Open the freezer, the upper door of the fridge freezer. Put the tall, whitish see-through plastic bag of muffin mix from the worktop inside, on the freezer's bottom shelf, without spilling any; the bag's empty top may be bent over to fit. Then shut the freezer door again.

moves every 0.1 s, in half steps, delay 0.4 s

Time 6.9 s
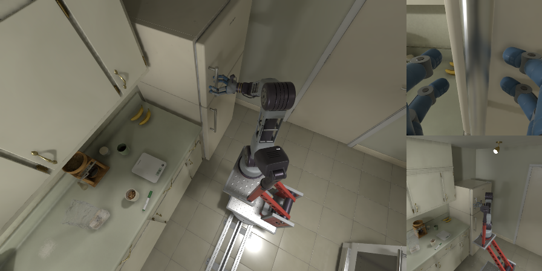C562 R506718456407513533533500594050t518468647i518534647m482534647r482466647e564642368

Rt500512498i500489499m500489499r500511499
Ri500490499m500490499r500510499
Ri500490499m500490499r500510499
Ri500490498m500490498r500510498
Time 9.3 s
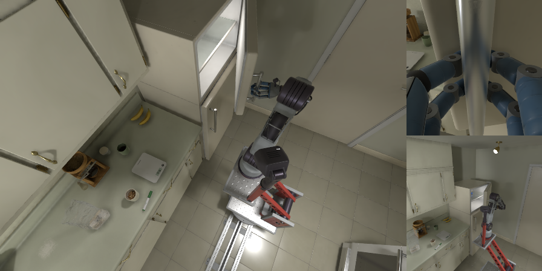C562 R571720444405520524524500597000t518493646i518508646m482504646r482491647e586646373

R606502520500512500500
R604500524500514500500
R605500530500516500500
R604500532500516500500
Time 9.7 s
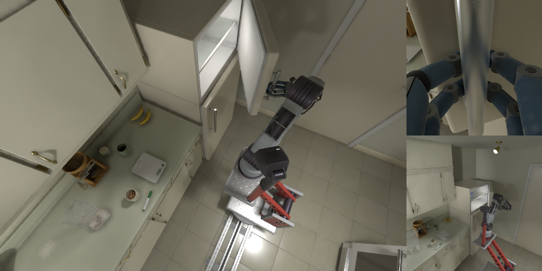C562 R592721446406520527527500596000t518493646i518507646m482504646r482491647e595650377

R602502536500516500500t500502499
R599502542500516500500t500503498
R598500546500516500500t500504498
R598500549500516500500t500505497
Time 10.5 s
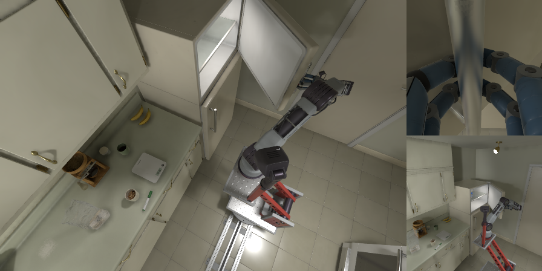C562 R640721464414521547548500588000t518494645i518507646m482503646r482490647e622667386

R588502562502516502500
R581500563500516502500t500501500
R573500562500516500500
R557500549502512500500t500500499
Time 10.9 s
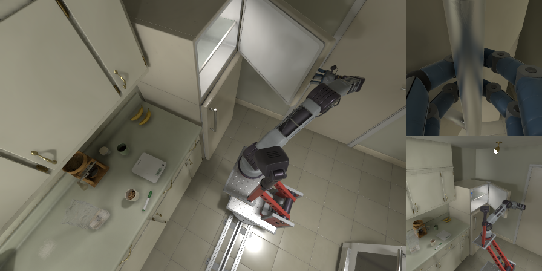C562 R659721476420521557558500582000t518495646i518508646m482503646r482490647e633680392

R541502535502508500500t500500499
R521500519502506500500t500500499
hold
hold
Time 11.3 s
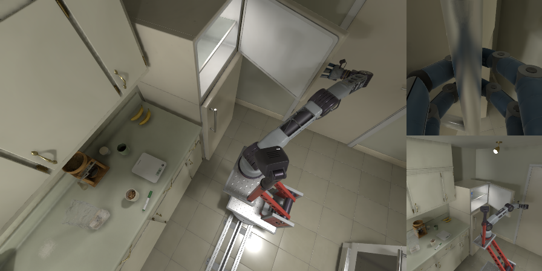C562 R675721489426521564565500576000t518494646i518508646m482503646r482490647e643697398

hold
hold
hold
hold
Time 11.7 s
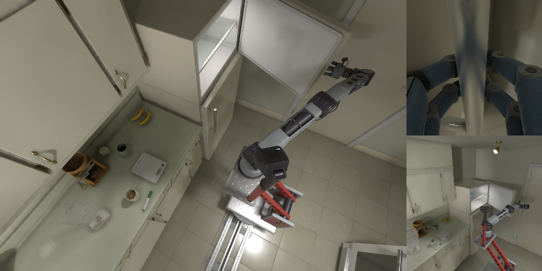C562 R678721492428520566567500574000t518493646i518508646m482503646r482490647e644700399

R502500500
hold
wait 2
Rt500495501i500504501m500509501r500498500
Rt500491501i500508501m500512501r500494500
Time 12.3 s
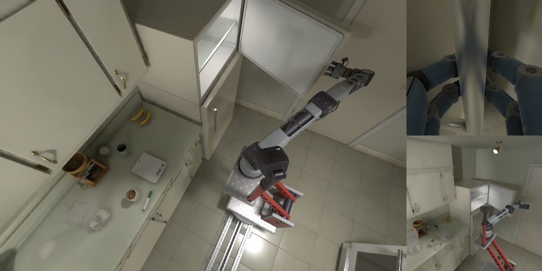C562 R678721492428520566567500574000t518493646i518508646m482503646r482490647e644700399

Rt500489501i500511501m500515501r500491500
Rt500489500i500512500m500514500r500489500
Rt500489500i500512500m500513500r500488500
Rt500490500
Rt500492500
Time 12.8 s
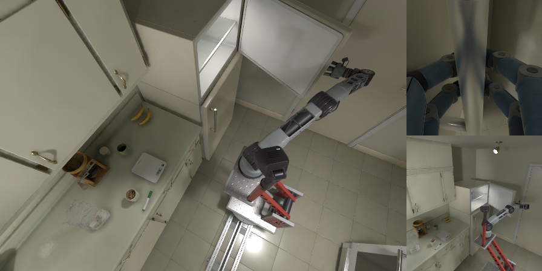C562 R678721492428520566567500574006t518489646i518511647m482509646r482489647e644700399

Rt500495500
R509498493500502500500
R523494479500506500500
R542488462500510502500t500502500
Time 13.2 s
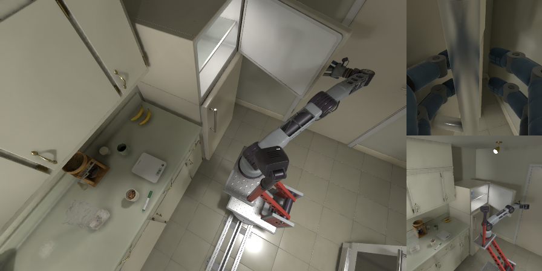C562 R678721492428520566567500574033t518475647i518524647m482524646r482476647e644700399

R559482446502516502500t500503500
R564484427502520502500
R553492407502520500500
R528504397502518500500
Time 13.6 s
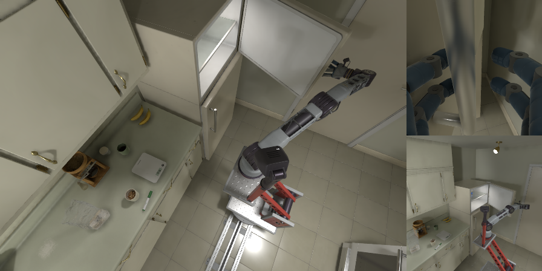C562 R681721490429520567569500573039t518471647i518526647m482526647r482474647e645700398

R500514393502518500500
R471518396500514502500
R448518405500508502500
R427516422502504500500
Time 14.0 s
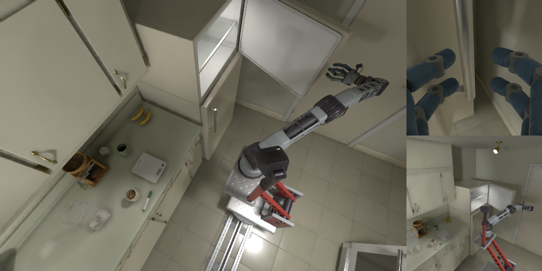C562 R693718475438518576578500563037t518474647i518526647m482526647r482473647e647694387

R408510437502500500500
R398508452500496502500
R395506459500494502500
R393506475502492502500
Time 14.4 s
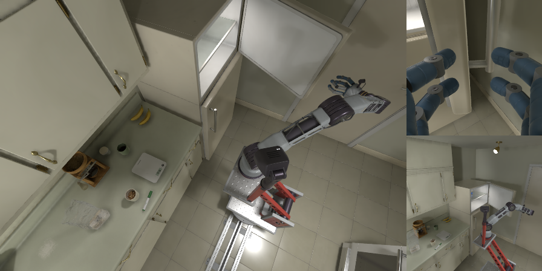C562 R687722451447516584585500553036t518474647i518526647m482526647r482473647e636672370

R391504495502490502500
R392504520502488502500
R393504536504488503500
R398504545504490503500
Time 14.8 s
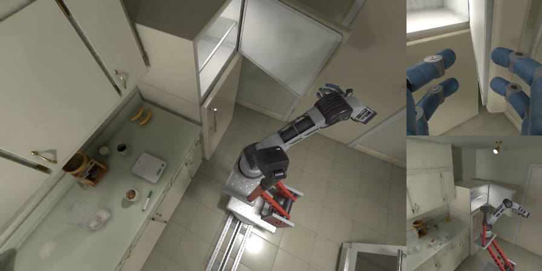C562 R665723440447514583584500554037t518474647i518526647m482526647r482473647e623660365

R398502547502490502500
R398502547502490502500
R398502547504490503500
R400502545504490503500
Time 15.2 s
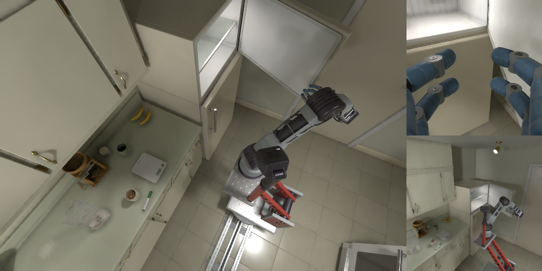C562 R645724443441511580581501559036t518474647i518526647m482526647r482473647e614655367

R400502547502490500500
R400504547502492502500
R399506549504494503500
R399506549504496503500
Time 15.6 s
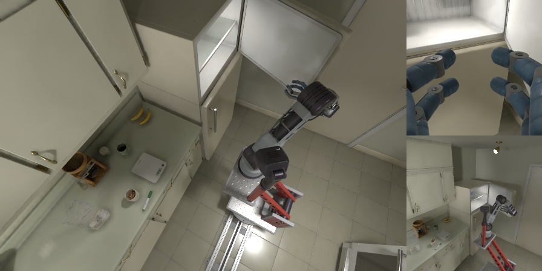C562 R619724455435508576576501565036t518474647i518526647m482526647r482473647e603651373

R399506549502496502500
R399506549502496502500
R401508550504498503500
R401506550504498503500
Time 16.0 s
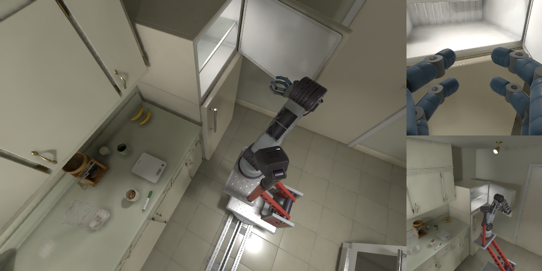C562 R597725465431506572572500569036t518474647i518526647m482526647r482474647e595650378

R401506551502498502500
R401508550502498502500
R406508548504498503500
R421506542504498503500
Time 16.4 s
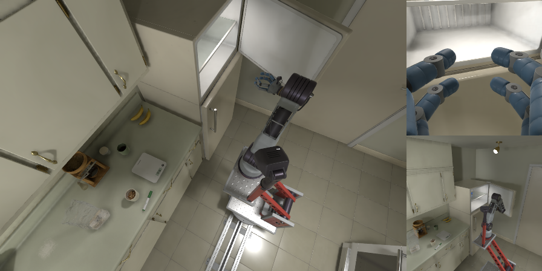C562 R578726474429503571571500571036t518474647i518526647m482526647r482474647e589649382

R438504533
R463502519
R485500508
hold
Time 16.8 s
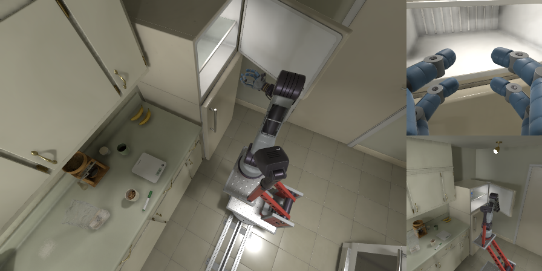C562 R556728484428501569569500572036t518474647i518526647m482526647r482474647e581651389

hold
Ri500501500
Rt500489502i500512502m500511502r500489502
Rt500463501i500537501m500537501r500463501
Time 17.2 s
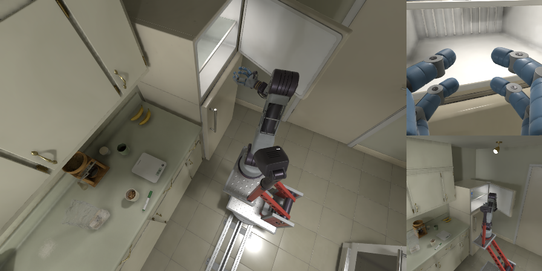C562 R547728489428500569569500572036t518474647i518526647m482526647r482474647e577651392

Rt500442491i500558492m500561491r500439491
Rt500441480i500558482m500561481r500439481
Rt500462481i500543480m500543480r500458480
Rt500482487
Rt500491493i500510493m500508494r500492494
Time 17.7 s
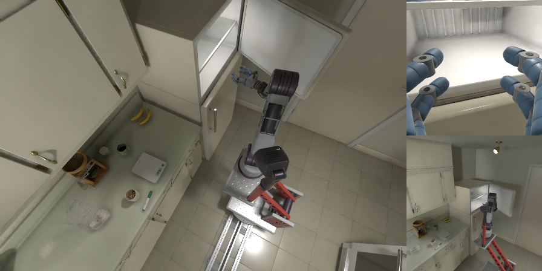C562 R547728489428500569569500572083t518449649i518548650m482548650r482451650e577651392

Rt500497496
Rt500499498
hold
B500502501
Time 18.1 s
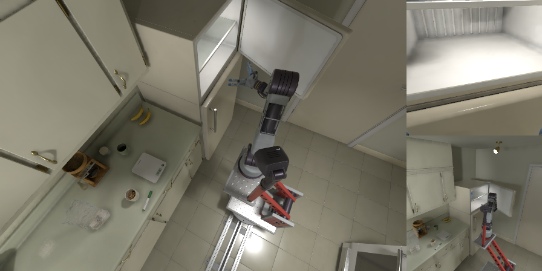C562 R547728489428500569569500572126t518400629i518601630m482602629r482399630e577651392

B500507503
B500513506
B500519508
B500524510
B500529513
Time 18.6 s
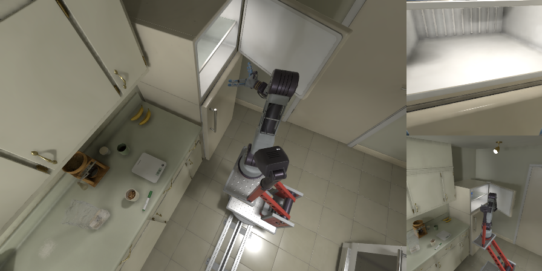C562 R546728488427500569569500573126t518399627i518602629m482602629r482398629e576651391

B501534515
B501539517
B502544519
B503549521
